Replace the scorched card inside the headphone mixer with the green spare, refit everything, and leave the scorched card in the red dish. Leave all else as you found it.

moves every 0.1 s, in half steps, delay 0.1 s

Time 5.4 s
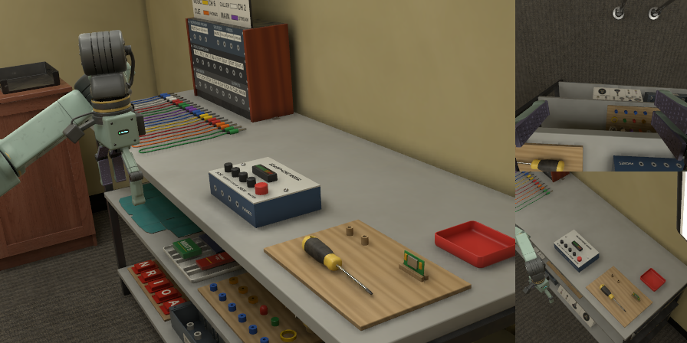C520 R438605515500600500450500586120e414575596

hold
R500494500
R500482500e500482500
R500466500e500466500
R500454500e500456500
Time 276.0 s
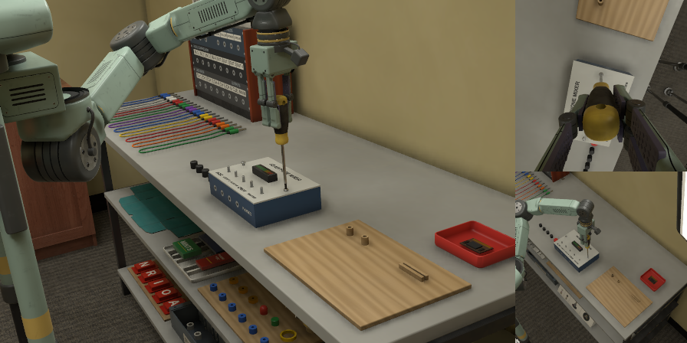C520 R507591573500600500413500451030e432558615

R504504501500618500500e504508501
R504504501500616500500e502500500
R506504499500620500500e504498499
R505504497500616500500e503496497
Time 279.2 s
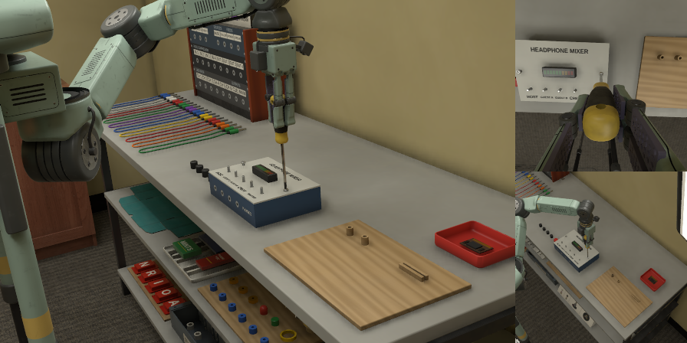C520 R507590571500600500566500425030e429549612

R504500499500394500500e506502499
R504504499500434500500e507512504
R502510500
R500508500500496500500
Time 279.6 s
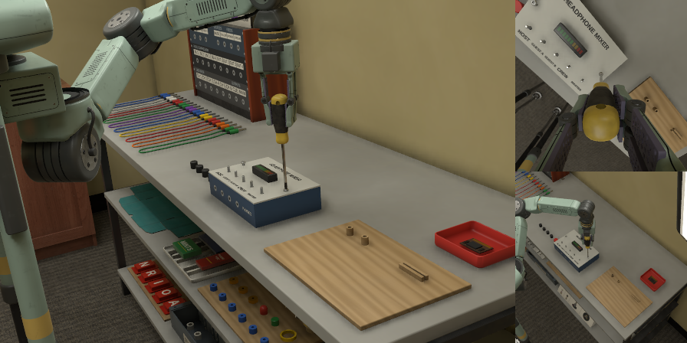C520 R508590570500600500597500475030e430550612

hold
hold
R498504500498548500500
R496504501500594500500
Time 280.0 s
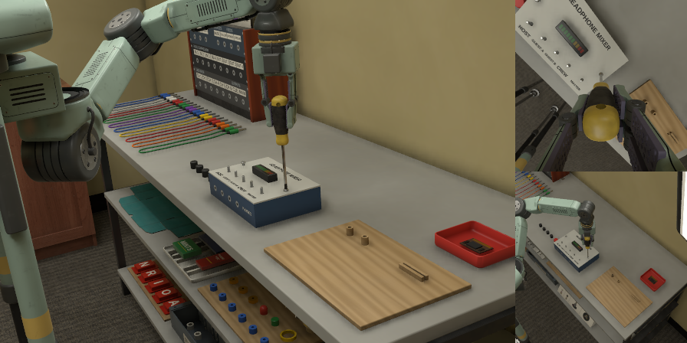C520 R508591570500600500596500473030e431552613

R497504503500610500500
R497504505498614500500e506526509
R497504505498612500500e499512504
R497504505500614500500e496502501
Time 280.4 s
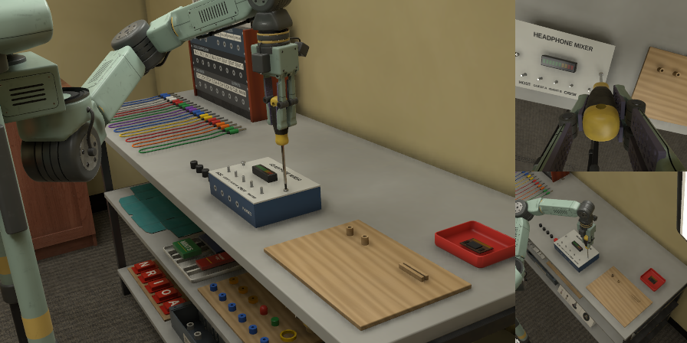C520 R507591571500600500548500412030e433557614

R499504504500614500500e500506502
R501504504500614500500e500504502
R501504504500614500500e498494499
R501504506500612500500e498500500
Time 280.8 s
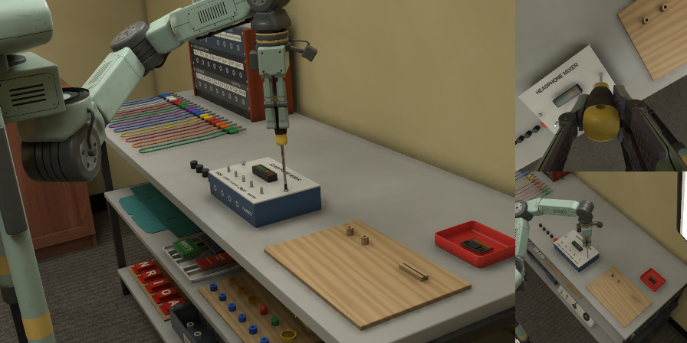C520 R507591572500600500467501406030e432557615

R503504505498612500500e500504502
R505504503500612502500e504506501
R504504501500614500500e501496498
R505504503500614500500e504506501
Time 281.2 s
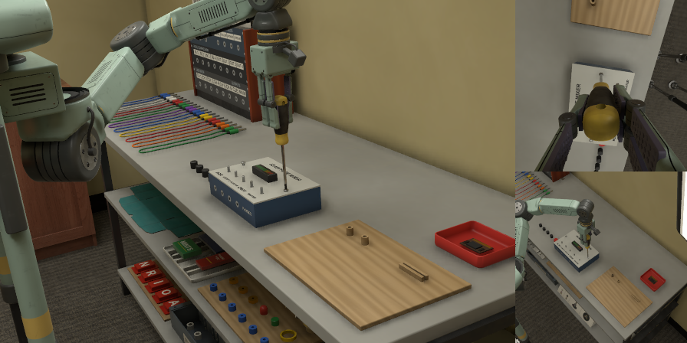C520 R507591573500600500413500451030e432558615

R504504501500614500500e502500500
R504504501500614500500e506506501
R504504499500612500500e502500500
R504504499500606500500e506504499
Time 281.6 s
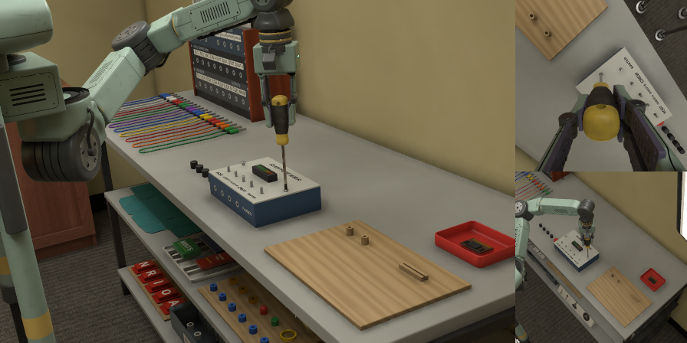C520 R508591573500600500405500531030e433558615

R504504499500568500500
R502504500
hold
hold
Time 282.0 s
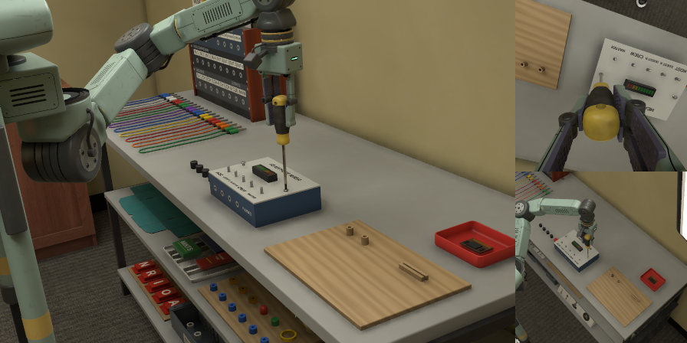C520 R509591573500600500431500572030e434559614

R500504500500494500500
R500504500500484500500
R498504500500484500500
R499502502500490500500
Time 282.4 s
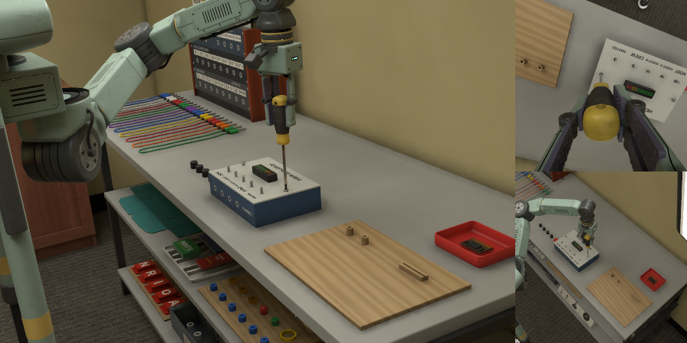C520 R509591572500600500427500568030e434558614

R500498502
R500494500
R500488500
R500484500
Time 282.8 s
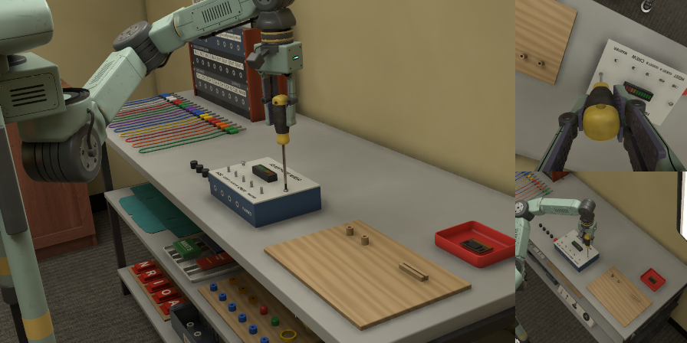C520 R509591573500600500424500565030e434558614

R500490500
R500496500
hold
hold
R499484502500494500500
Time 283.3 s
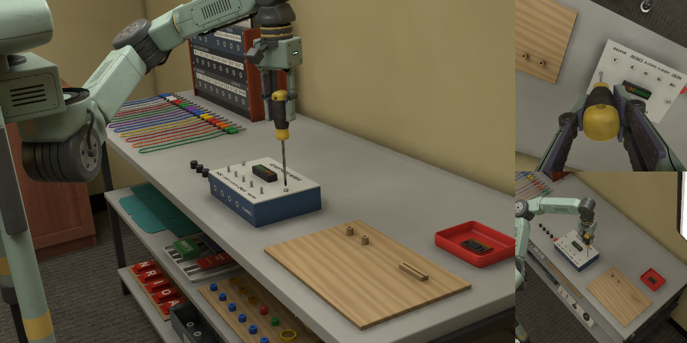C520 R509589573500600500424500565030e434556614

R497470505500488500500
R494468510500474500500
R494478516500458500500
R489488523500440500500
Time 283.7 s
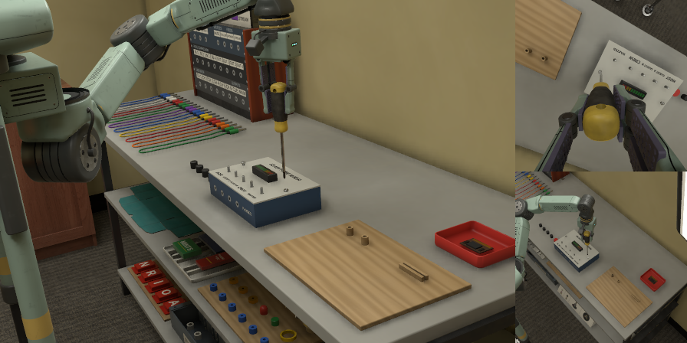C520 R508584574500600500418500557030e433553613

R486496528500428500500
R483498533500414500500
R480500538500406500500
R481500540500398500500e462488503
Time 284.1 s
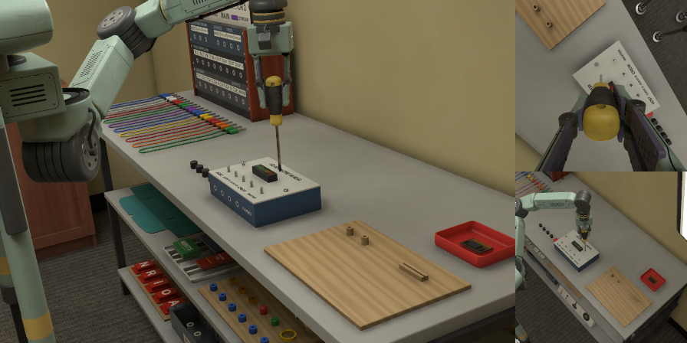C520 R505582579500600500400500508030e425548612

R481500540500396500500e466490502
R481502540500396500500e470500505
R478500538500396502500e469496501
R480500538500398502500e475504506
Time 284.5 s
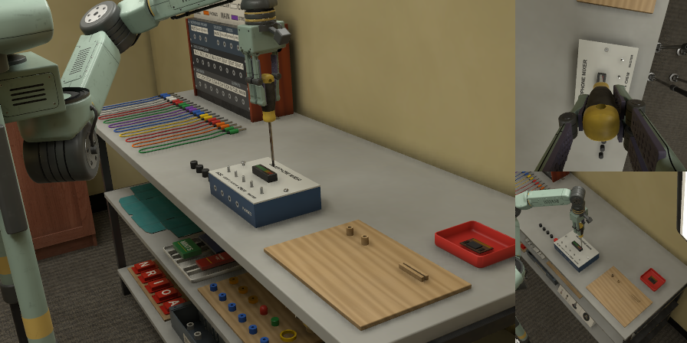C520 R501582588500600500424500435030e417546613

R481500540502396500500e472498503
R481500540502396500500e475506506
R479500540500396500500e473498500
R481500540500396500500e473500500
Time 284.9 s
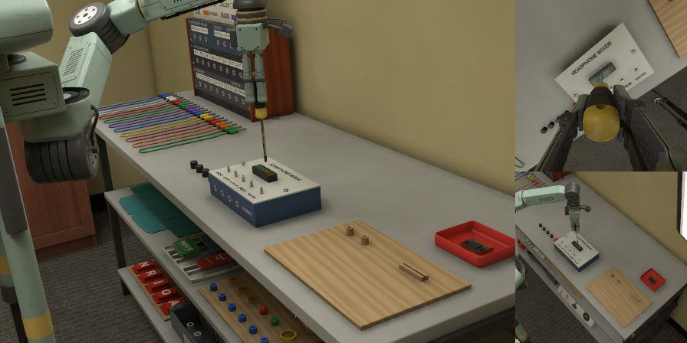C520 R496583597500600500501500400030e409546613

R481498540500398500500e475498500
R481498540500396500500e474492496
R482500537500400500500e479500499
R482500535500404502500e479498499
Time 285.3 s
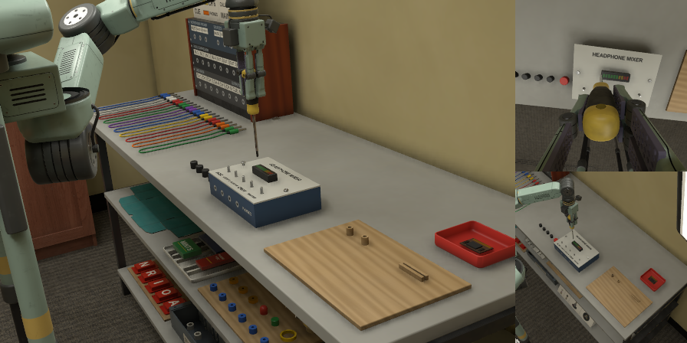C520 R492583605500600500563500422030e405546613

R483500533500412502500e484508504
R486500528500428500500e486506503
R489502521500442500500e487498497
R493500514500460500500
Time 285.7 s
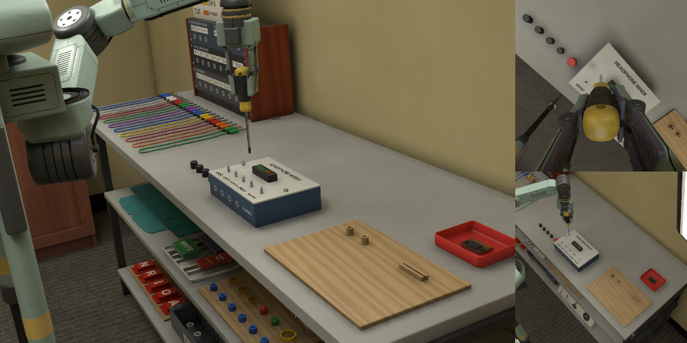C520 R488583613500600500598500481030e401546613

R496498509502474500500
R497498505502486500500
hold
R500500500
